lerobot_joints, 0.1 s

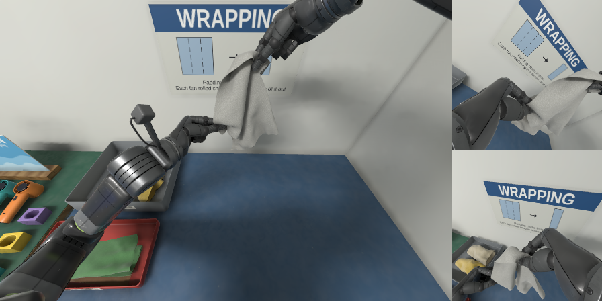R joints 127 43 -88 98 -79 65 -106, 481 -70 1291, 0 57 -82, 100 1 0, 0, tips 17 37 126, 24 51 126, 7 51 126, -10 43 56, -22 42 51. L joints 41 30 -36 139 18 -68 123, 443 17 1150, 36 -92 -15, -93 -37 5, 0, tips 13 -42 125, 25 -47 125, 6 -51 126, -10 -43 56, -22 -42 51. Torso joints 301. Base. Head 0 42. Camera 92 0 1396, 72 0 -69, 0 -100 0
{"right_j1.pos": 127.1, "right_j2.pos": 42.9, "right_j3.pos": -88.1, "right_j4.pos": 98.1, "right_j5.pos": -79.0, "right_j6.pos": 65.3, "right_j7.pos": -106.4, "right_grip.pos": 0, "right_thumb_x.pos": 16.8, "right_thumb_y.pos": 37.4, "right_thumb_z.pos": 126.0, "right_index_x.pos": 23.6, "right_index_y.pos": 50.8, "right_index_z.pos": 125.9, "right_middle_x.pos": 6.8, "right_middle_y.pos": 50.5, "right_middle_z.pos": 126.0, "right_ring_x.pos": -10.2, "right_ring_y.pos": 43.3, "right_ring_z.pos": 55.9, "right_little_x.pos": -21.8, "right_little_y.pos": 41.8, "right_little_z.pos": 51.0, "left_j1.pos": 41.0, "left_j2.pos": 29.5, "left_j3.pos": -36.1, "left_j4.pos": 138.5, "left_j5.pos": 17.6, "left_j6.pos": -68.4, "left_j7.pos": 122.7, "left_grip.pos": 0, "left_thumb_x.pos": 13.5, "left_thumb_y.pos": -41.9, "left_thumb_z.pos": 125.0, "left_index_x.pos": 24.6, "left_index_y.pos": -47.2, "left_index_z.pos": 124.7, "left_middle_x.pos": 6.0, "left_middle_y.pos": -51.4, "left_middle_z.pos": 126.0, "left_ring_x.pos": -10.4, "left_ring_y.pos": -42.9, "left_ring_z.pos": 55.8, "left_little_x.pos": -22.0, "left_little_y.pos": -41.8, "left_little_z.pos": 50.9, "t1.pos": 300.8, "forward.pos": 0.0, "left.pos": 0.0, "turn_left.pos": 0.0, "pan.pos": 0.1, "tilt.pos": 42.0}

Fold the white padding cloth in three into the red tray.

{"right_j1.pos": 127.1, "right_j2.pos": 42.9, "right_j3.pos": -88.1, "right_j4.pos": 98.1, "right_j5.pos": -79.0, "right_j6.pos": 65.3, "right_j7.pos": -106.4, "right_grip.pos": 0, "right_thumb_x.pos": 20.5, "right_thumb_y.pos": 82.2, "right_thumb_z.pos": 101.9, "right_index_x.pos": 17.8, "right_index_y.pos": 30.3, "right_index_z.pos": 116.3, "right_middle_x.pos": 3.6, "right_middle_y.pos": 31.0, "right_middle_z.pos": 113.4, "right_ring_x.pos": -10.3, "right_ring_y.pos": 43.6, "right_ring_z.pos": 55.6, "right_little_x.pos": -21.3, "right_little_y.pos": 41.3, "right_little_z.pos": 51.7, "left_j1.pos": 43.4, "left_j2.pos": 33.4, "left_j3.pos": -33.1, "left_j4.pos": 138.6, "left_j5.pos": 25.1, "left_j6.pos": -68.1, "left_j7.pos": 120.8, "left_grip.pos": 0, "left_thumb_x.pos": 20.6, "left_thumb_y.pos": -83.2, "left_thumb_z.pos": 102.0, "left_index_x.pos": 17.2, "left_index_y.pos": -30.6, "left_index_z.pos": 116.3, "left_middle_x.pos": 4.3, "left_middle_y.pos": -31.9, "left_middle_z.pos": 113.6, "left_ring_x.pos": -10.6, "left_ring_y.pos": -42.6, "left_ring_z.pos": 55.8, "left_little_x.pos": -21.5, "left_little_y.pos": -41.7, "left_little_z.pos": 51.1, "t1.pos": 300.8, "forward.pos": 0.0, "left.pos": 0.0, "turn_left.pos": 0.0, "pan.pos": 0.1, "tilt.pos": 42.0}
